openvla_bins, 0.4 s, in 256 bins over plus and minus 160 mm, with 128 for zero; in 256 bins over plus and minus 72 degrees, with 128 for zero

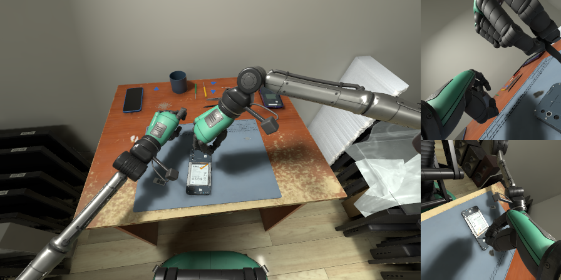R 2 26 497, 2 52 86, -91 37 -20, 0, tips 13 38 124, 21 48 122, 4 54 123, -9 33 67, -19 34 62. L -94 -58 588, 26 -20 94, -38 88 29, 10, tips 17 -29 107, 18 -65 108, 6 -43 74, -10 -40 66, -21 -40 60. Base. Head 0 44. Camera 1258, 0 -60 -80

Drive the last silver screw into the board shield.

128 128 128 128 128 128 1 128 128 128 128 128 128 128 128 128 128 128 128 128 128 128 128 128 128 128 128 128 27 128 128 128 128 128 128 128 128 128 128 128 128 128 128 128 128 128 128 128 128
